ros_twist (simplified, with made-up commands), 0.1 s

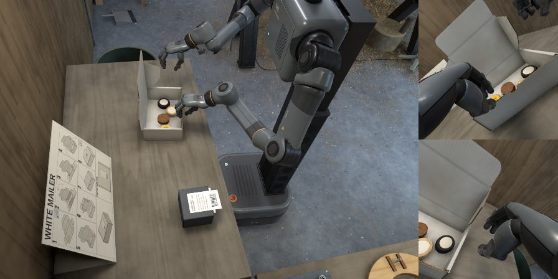R 498 -191 176, 22 8 -97, 97 -12 21, 35, tips 17 20 124, 26 71 124, 6 72 124, -15 72 121. L 449 22 109, 33 -5 -94, -93 14 -34, 11, tips 17 -33 123, 25 -61 124, 6 -60 124, -14 -60 120. Base. Camera 560 927 1105, -16 -59 -79, -99 13 10

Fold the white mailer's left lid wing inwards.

right_twist: {linear: {x: -0.002, y: 0.013, z: -0.006}, angular: {x: -0.08, y: -0.01, z: 0.05}}
right_gripper: {position: 0.028}
right_thumb: {thumb_x: 0.000, thumb_y: 0.000, thumb_z: 0.000}
right_index: {index_x: 0.000, index_y: 0.000, index_z: 0.000}
right_middle: {middle_x: 0.000, middle_y: -0.010, middle_z: -0.005}
right_ring: {ring_x: 0.000, ring_y: 0.000, ring_z: 0.000}
left_twist: {linear: {x: 0.072, y: 0.183, z: 0.078}, angular: {x: 0.00, y: 0.14, z: 0.20}}
left_gripper: {position: 0.042}
left_thumb: {thumb_x: 0.000, thumb_y: 0.058, thumb_z: -0.003}
left_index: {index_x: 0.008, index_y: -0.046, index_z: 0.001}
left_middle: {middle_x: 0.000, middle_y: -0.044, middle_z: 0.000}
left_ring: {ring_x: -0.003, ring_y: -0.063, ring_z: 0.004}
cmd_vel: {linear: {x: 0.000, y: 0.000}, angular: {z: 0.00}}
